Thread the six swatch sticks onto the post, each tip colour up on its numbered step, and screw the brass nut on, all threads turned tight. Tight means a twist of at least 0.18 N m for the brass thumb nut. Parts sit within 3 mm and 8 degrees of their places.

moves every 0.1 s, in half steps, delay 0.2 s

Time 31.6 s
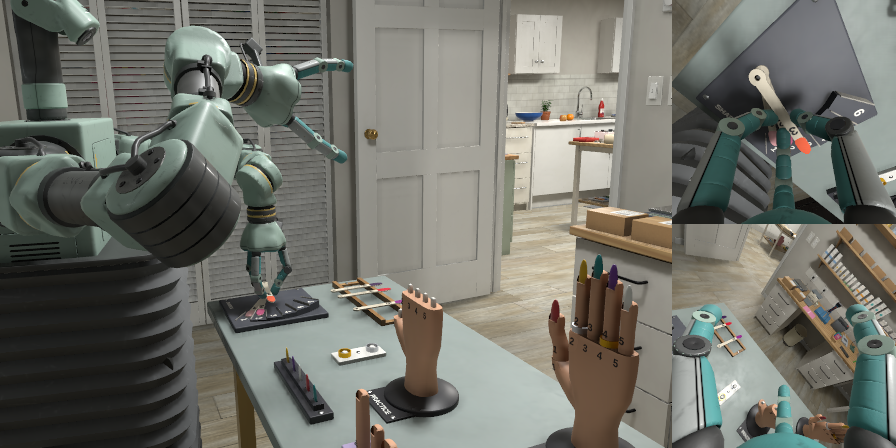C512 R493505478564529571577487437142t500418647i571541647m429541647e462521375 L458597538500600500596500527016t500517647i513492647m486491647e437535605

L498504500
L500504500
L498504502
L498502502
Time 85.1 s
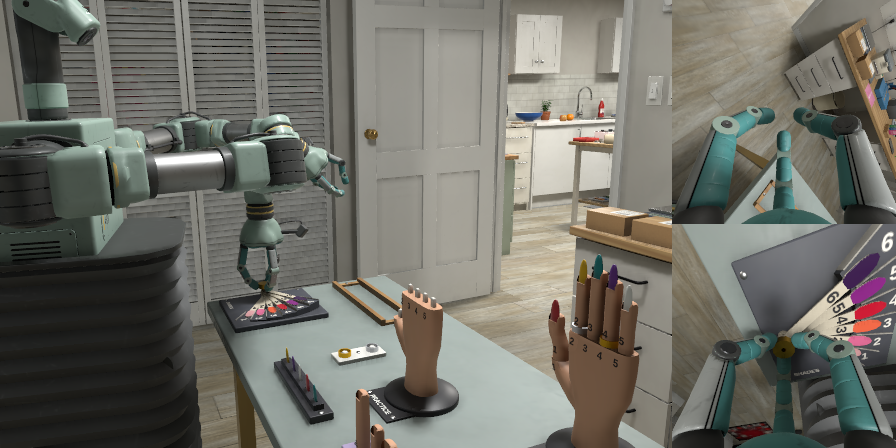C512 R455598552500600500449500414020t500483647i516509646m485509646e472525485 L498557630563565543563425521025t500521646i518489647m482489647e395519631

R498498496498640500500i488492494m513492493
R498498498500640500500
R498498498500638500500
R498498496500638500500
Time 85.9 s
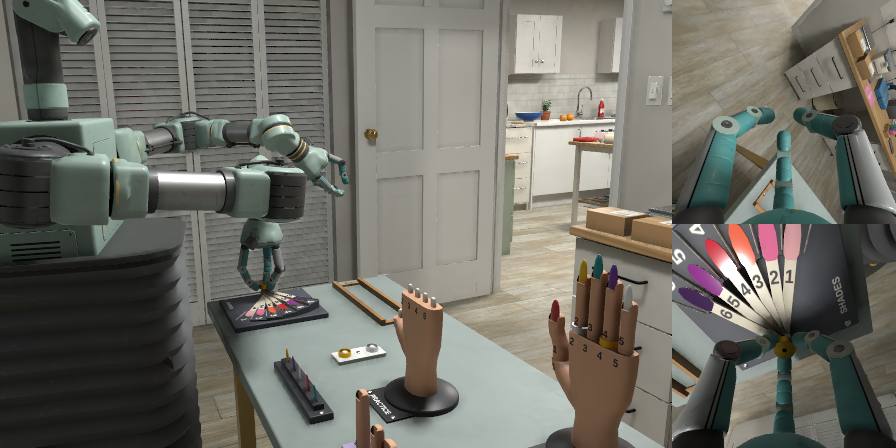C512 R455598552500600500425500567020t500483647i516510646m485510646e472536484 L498557629563565543563425521025t500521646i518489647m482489647e395519631

R498498498500620500500
R498498498500596500500
R498498498500558500500t500509495i488493494m510491494
Rt500508496i491494495m507493495
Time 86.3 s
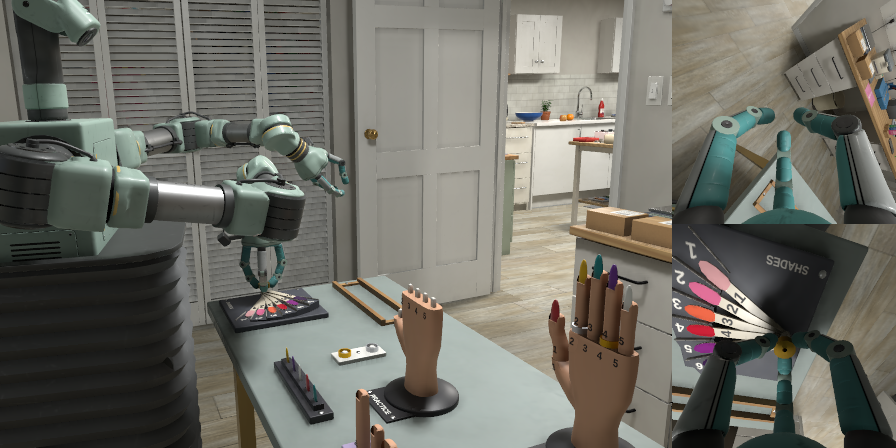C512 R455598552499600500498500600020t500483647i516509647m485510646e471544484 L498557629563565543563425521025t500521646i518489647m482489647e395519631

hold
hold
Rm508493496
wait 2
Rt500504498i495497498m504496498
Rt500501500i499500500m500500499
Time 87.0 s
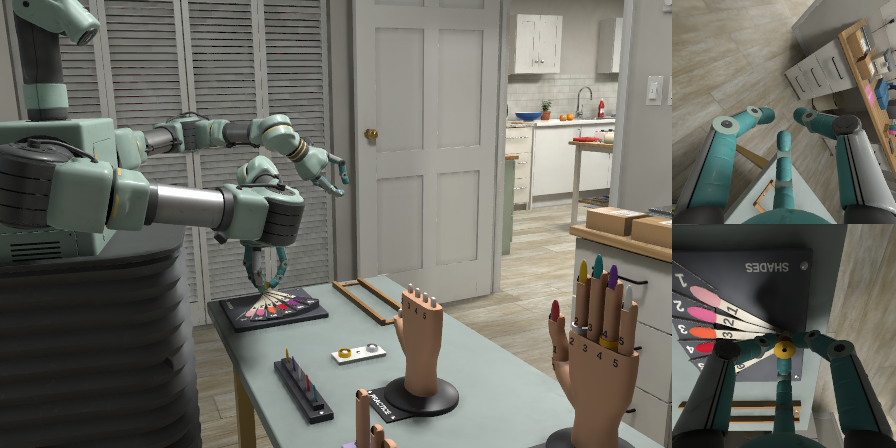C512 R455598552499600500515500599022t500482647i517510647m484510646e470546484 L498557629563565543563425521025t500521646i518489647m482489647e395519631

Rt500499500i501501500m499501500
Rt500497500i502501500m498501500
Rt500496500i503502500m497502500
Rt500494500i505502500m495502500
Ri503502500m497501501
Rm498501501
hold
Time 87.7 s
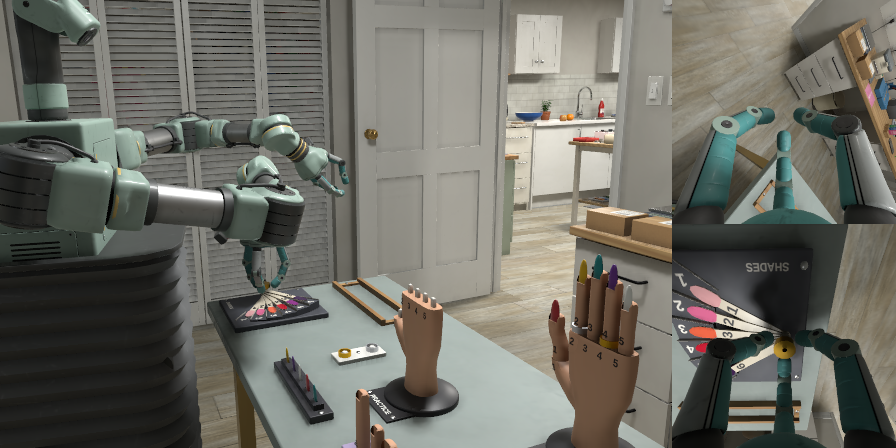C512 R455598552499600500515500599031t500477647i521512647m480512646e470546484 L498557629563565543563425521025t500521646i518489647m482489647e395519631

Rm499500500
R498496498500486500500
R498496498500458500500
R498496498500422500500
R498498498500390498500
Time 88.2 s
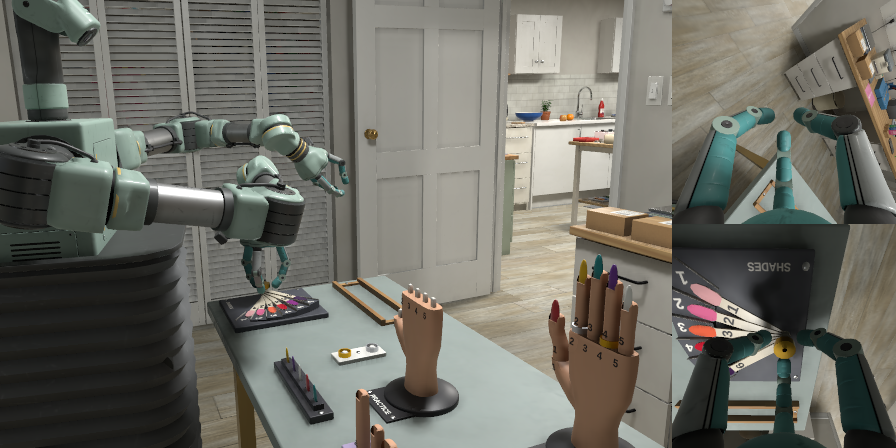C512 R455598552499600500510500600034t500475647i522513647m478512647e470546484 L498557629563565543563425521025t500521646i518489647m482489647e395519631

R500496498500372500500
R498498498500364500500
R498496498502362500500
R498498498502362500500e504470500
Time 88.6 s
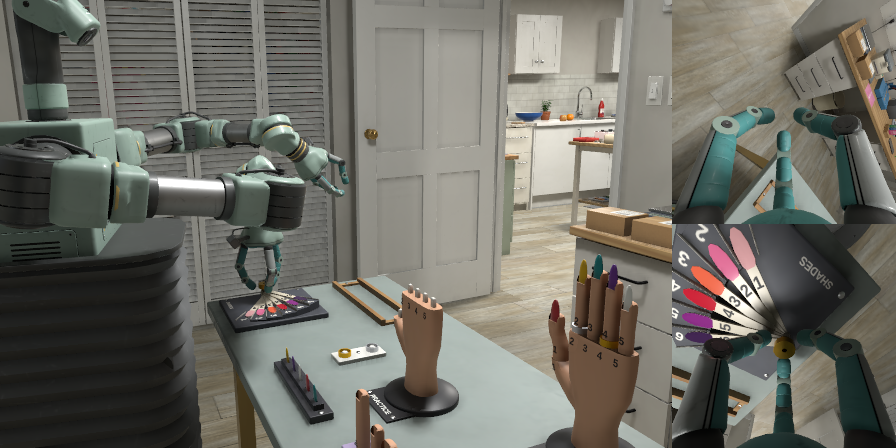C512 R455598552500600499444501583034t500475647i522513647m478512647e471540484 L498557629563565543563425521025t500521646i518489647m482489647e395519631

R500496496500362500500
R498498496500362500500
R498496498500362500500
R498496498500362500500
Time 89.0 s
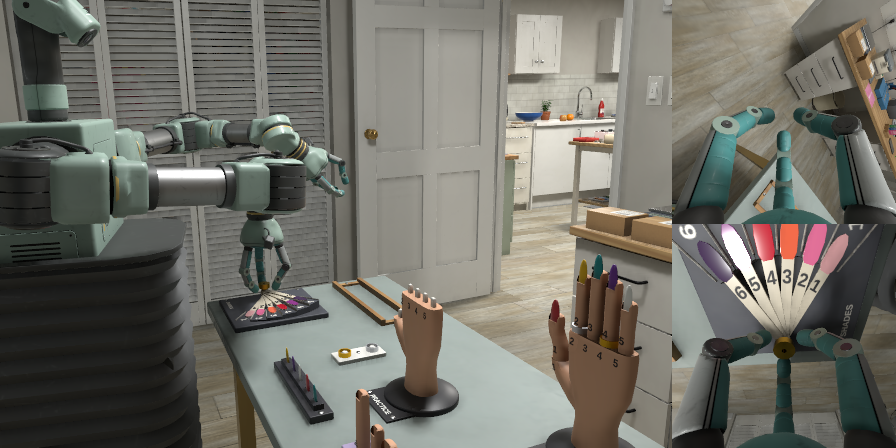C512 R455598552500600500400500509034t500475647i522513647m478512647e472533484 L498557629563565543563425521025t500521646i518489647m482489647e395519631

R498496498500362500500
R498498498500362500500e498478504
R498498498500362500500
R498498498500362500500
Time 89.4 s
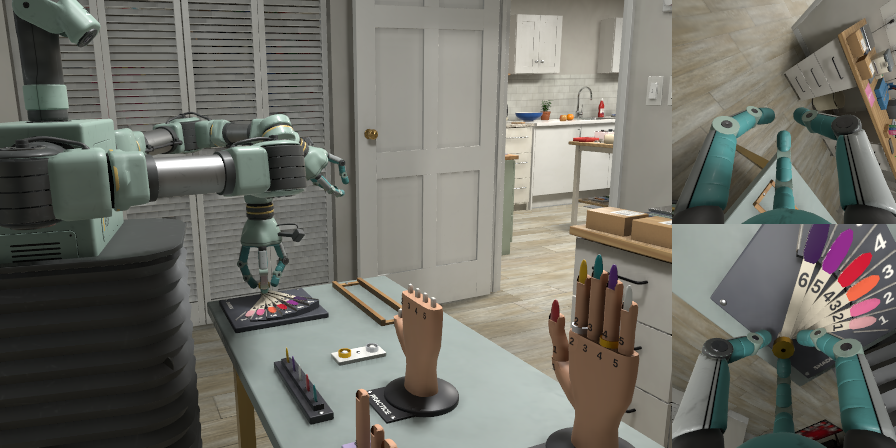C512 R455598552500600500430500429034t500475647i522513647m478512647e472526485 L498557630563565543563425521025t500521646i518489647m482489647e395519631

R498496498500362500500
R498496498500362500500
R498496498500362500500
R498498498500362502500
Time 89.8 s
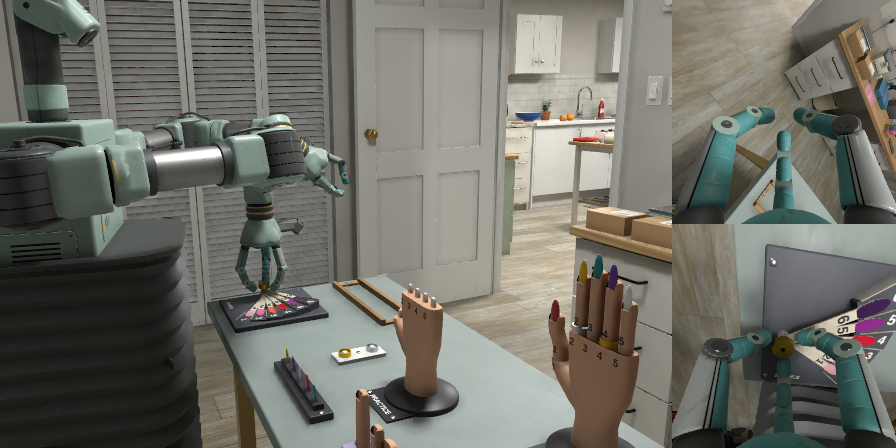C512 R455598552500600500510500401034t500475647i522513647m478512647e471522486 L498557629563565543563425521025t500521646i518489647m482489647e395519631

R498498498500362502500
R500498498500362500500e498494502
R500496498502362500500
R498496496500362500500
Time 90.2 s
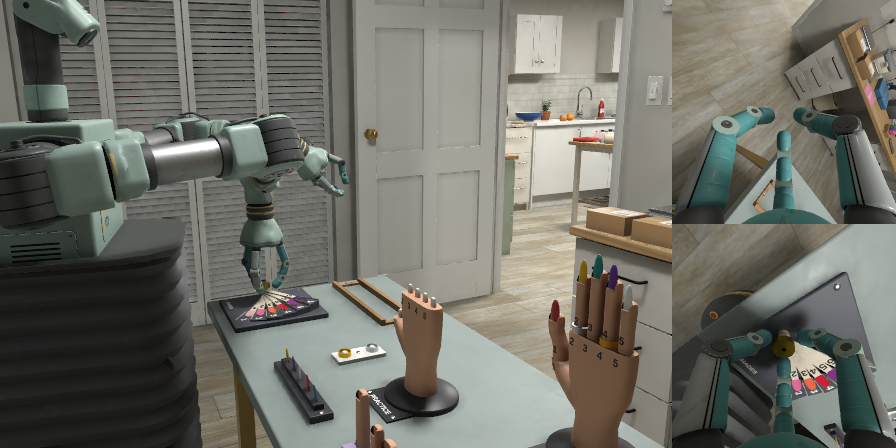C512 R455598552500600499583500444034t500475647i522513647m478512647e470518487 L498557629563565543563425521025t500521646i518489647m482489647e395519631

R498498496500362500500
R498498498500362500500
R498498498500372500500
R498496498500390500500
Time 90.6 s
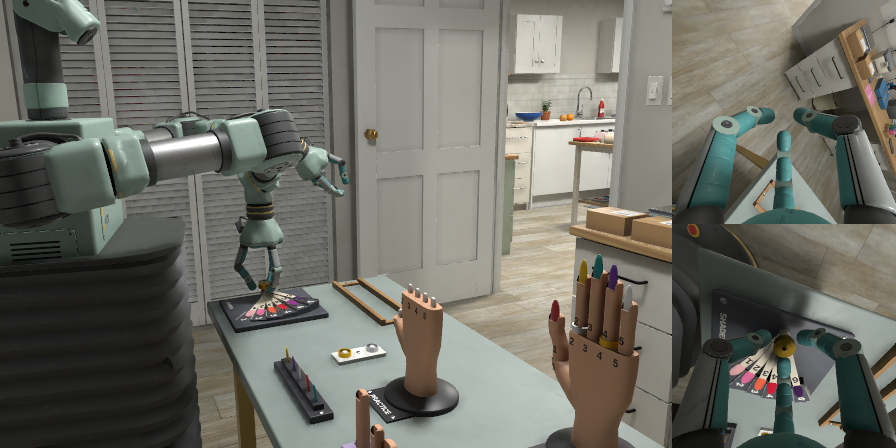C512 R455598552500600500596500529034t500475647i522513647m478512647e470515487 L498557629563565543563425521025t500521646i518489647m482489647e395519631

R498496498500422500500t500506500i496497500m505498500
hold
R498498498500486500500t500506500i496497500m505497500
Rt500506500i495497500m505497500
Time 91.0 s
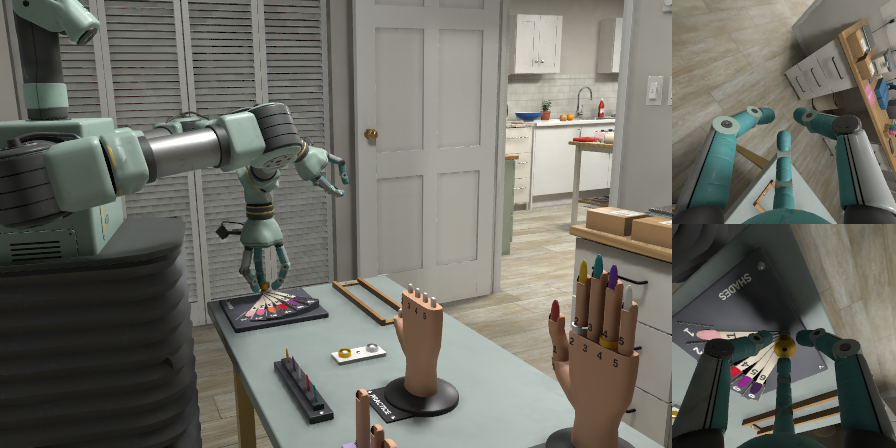C512 R455598552500600500560500580029t500478647i520512647m480512647e469513488 L498557630563565543563425521025t500521646i518489647m482489647e395519631

Rt500501500i495498500m505497500
Rt500502499i498499499m501499499
Rt500506497i494496496m506496496
Rt500511495i489494493m511493493
Rt500513494i486492492m514492492
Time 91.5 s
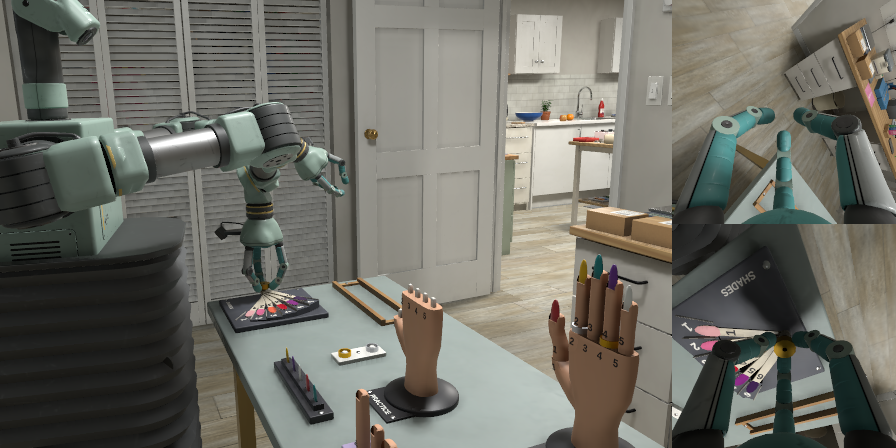C512 R455598552500600500558500582022t500481647i517510647m484509647e469513488 L498557629563565543563425521025t500521646i518489647m482489647e395519631

hold
R500496498500516500500
R500496498500544500500t500511495i487493493
R498496498500580500500m513492494
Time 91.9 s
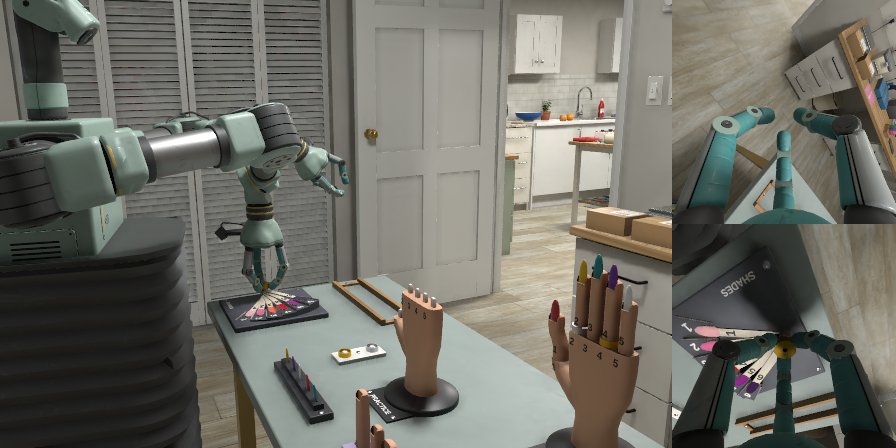C512 R455598552500600500558500581019t500483646i516509646m485509646e469513488 L498557629563565543563425521025t500521646i518489647m482489647e395519631

R498496498502610500500
R500496498502628500500
R500496498500636500500e504522498
R500496498500638498500
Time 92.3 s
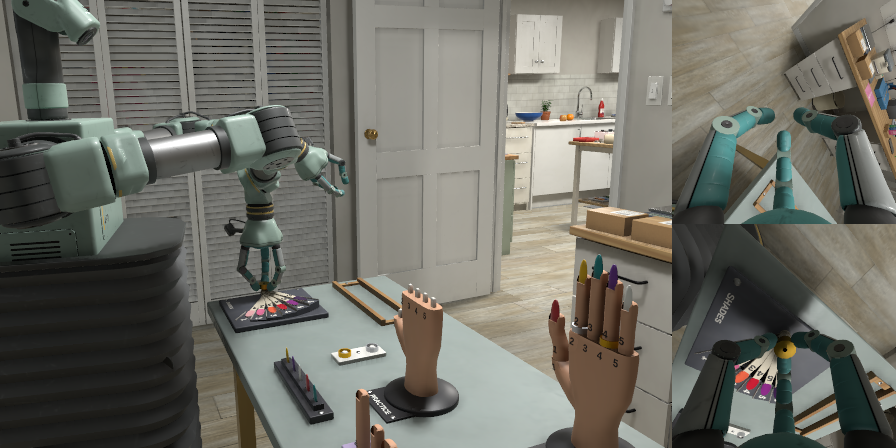C512 R455598552499600500591501541019t500483647i516509646m485509646e469514488 L498557630563565543563425521025t500521646i518489647m482489647e395519631

R500496498500640498500
R500496498500640498500
R500496498500640500500
R500496496500638500500
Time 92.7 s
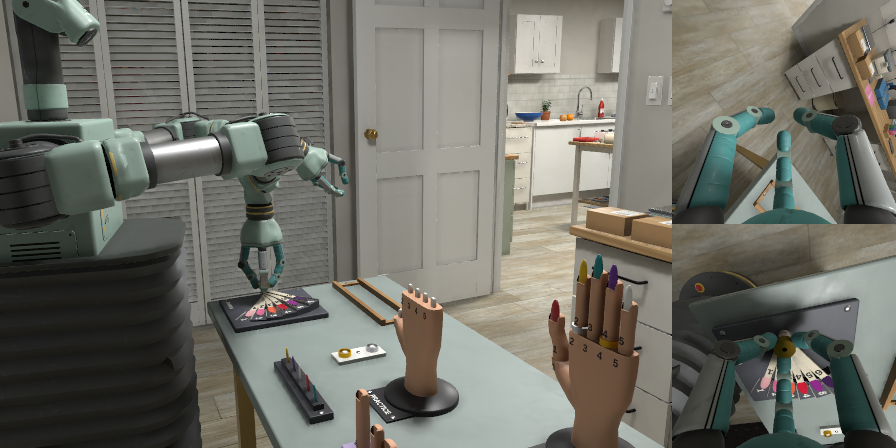C512 R455598552500600500590500456019t500482647i516508646m485508646e470517487 L498557630563565543563425521025t500521646i518489647m482489647e395519631

R500498496500638500500e504528496
R500498496500640500500
R500496496500640498500
R500496496498640498500
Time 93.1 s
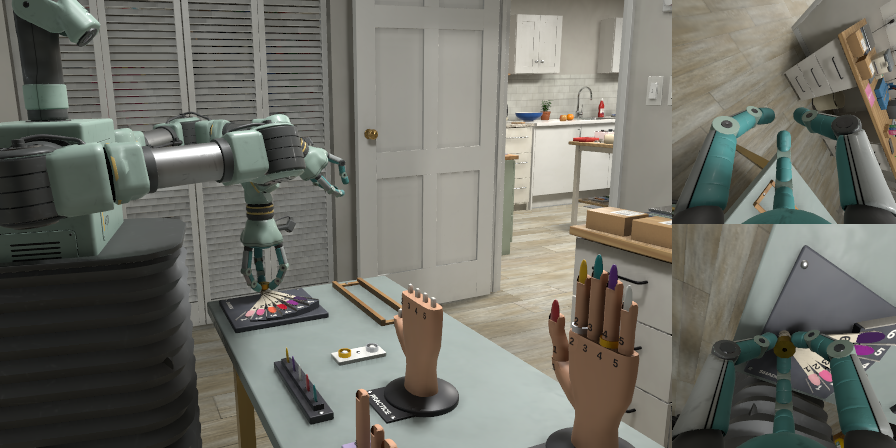C512 R455598552499600500523500403019t500482647i516508646m485508646e471520486 L498557630563565543563425521025t500521646i518489647m482489647e395519631

R500498496498638500500
R499498494500640500500e503532494
R499496494500640500500
R499498494500640500500
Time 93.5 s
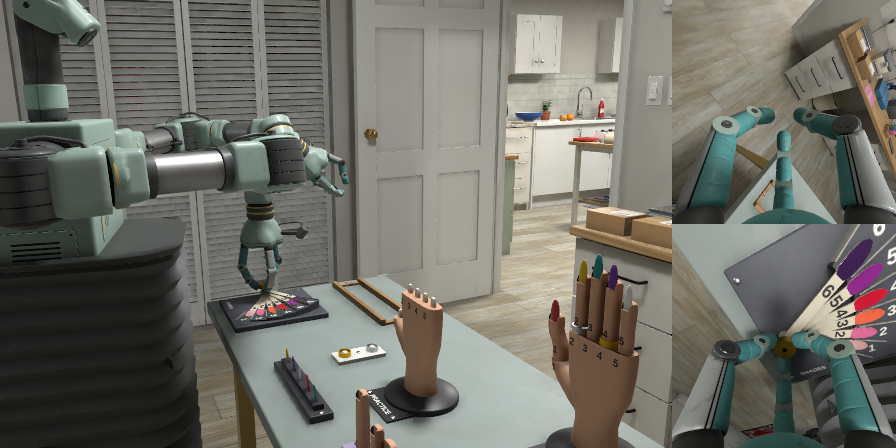C512 R455598553499600500439500421019t500482647i516509646m485509647e472524485 L498557630563565543563425521025t500521646i518489647m482489647e395519631

R498498496498638500500
R498498496498638500500e496540502
R496498496498638500500
R496498496500638500500
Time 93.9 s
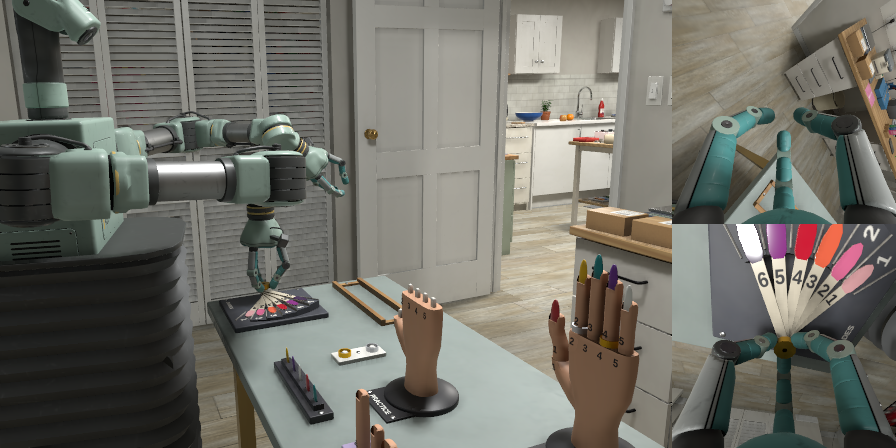C512 R455598552500600500400500497019t500483646i516509646m485509647e472530484 L498557629563565543563425521025t500521646i518489647m482489647e395518631

R496498496500638500500
R496498496500640500500
R496496498500640500500
R496498498498628500500
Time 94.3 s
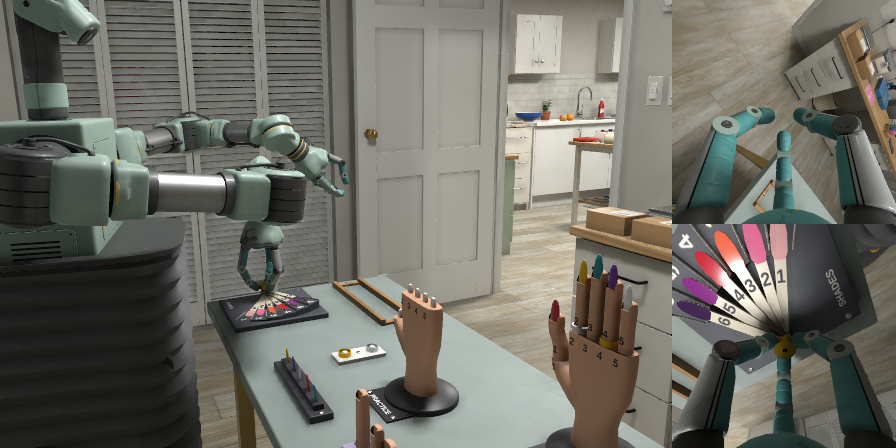C512 R455598552500600500434500575019t500483646i516509646m485509647e472537484 L498557629563565543563425521025t500521646i518489647m482489647e395519631

R498498498500608500500i487493494m513491492
R498496498500576500500
R498496498500542500500
hold
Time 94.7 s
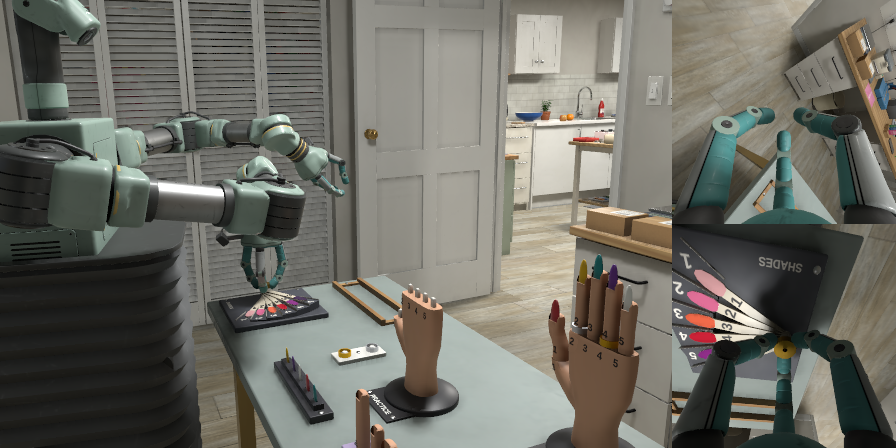C512 R455598552500600500506500600019t500483646i516509646m485509646e471543484 L498557629563565543563425521025t500521646i518489647m482489647e395519631

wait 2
Rt500509496i490495495m510494494
Rt500503499i496498499m503498499
Rt500499500i501500500m499500500
Rt500498500i502501500m498501500
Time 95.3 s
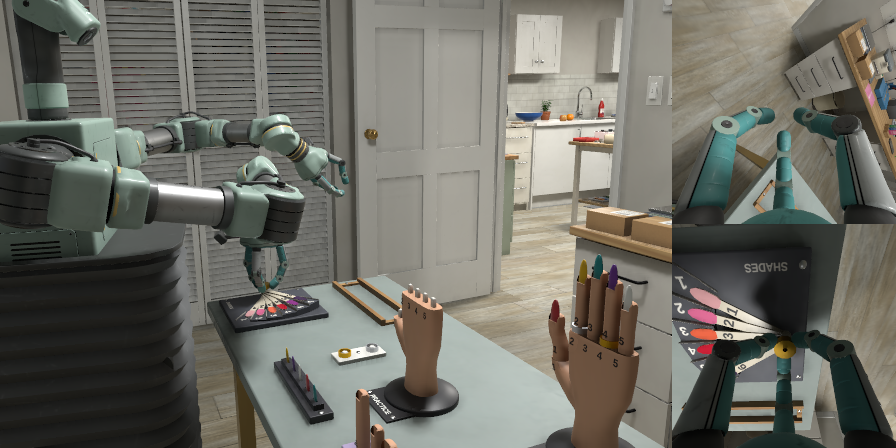C512 R455598552500600500517500598021t500482647i517509647m484509647e470545484 L498557629563565543563425521025t500521646i518489647m482489647e395519631

R498498498t500497500i503502500m498501500
Rt500496500i504502500m497502500
Rt500495500i503502500m495503500
hold
Ri501501500
hold
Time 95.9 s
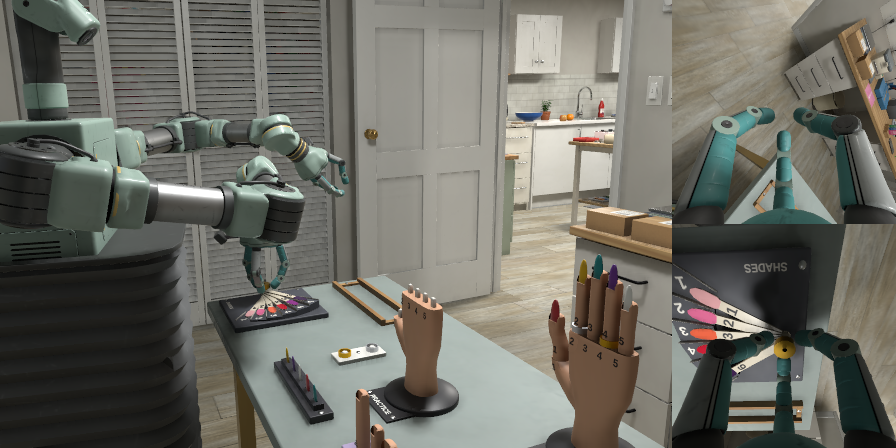C512 R455598552500600500517500598030t500477647i521511647m481511647e470545484 L498557630563565543563425521025t500521646i518489647m482489647e395519631

R498498498500494500500
R498498498500470500500
R498496498500440500500
R498496498500404500500
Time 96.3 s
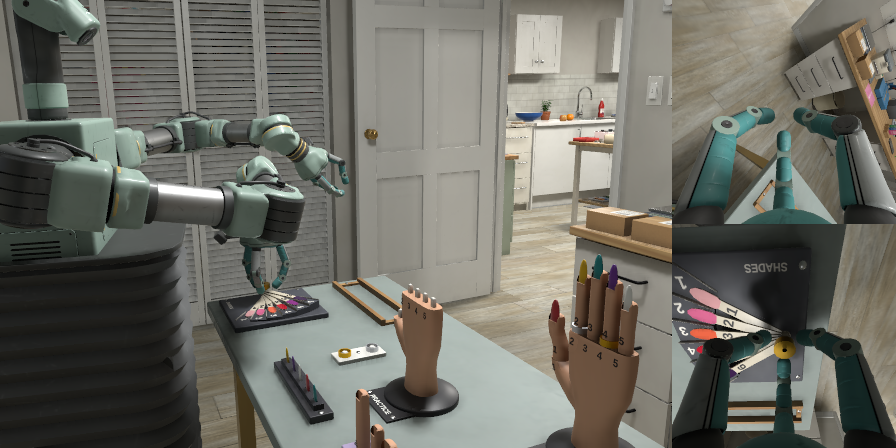C512 R455598552500600500516500599034t500475647i522512647m478513647e470545484 L498557630563565543563425521025t500521646i518489647m482489647e395519631

R498496498502380500500e506472503
R498496498502366500500
R498498498500362500500
R500496498500360500500
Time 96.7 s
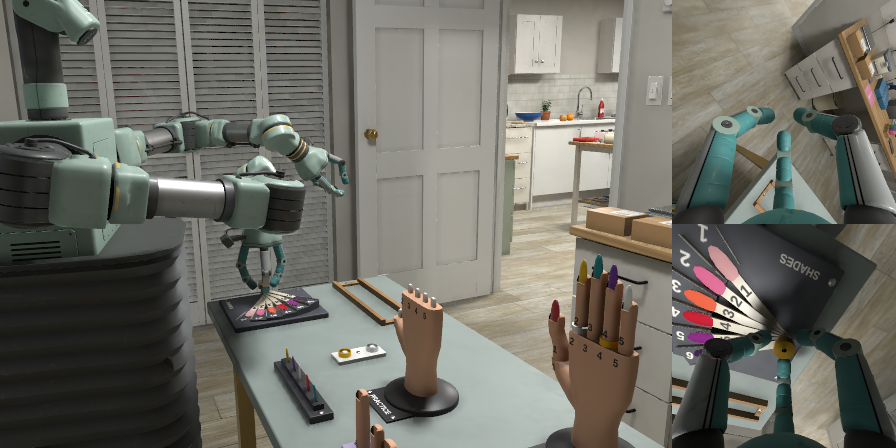C512 R455598552500600500464500593034t500475647i522512647m478513647e471540484 L498557629563565543563425521025t500521646i518489647m482489647e395519631

R506496503502360498500
R511496511506358499500
R514496524508356499500t500501499m503498499
R501500508500358500500e497474508 L500502504500500500500
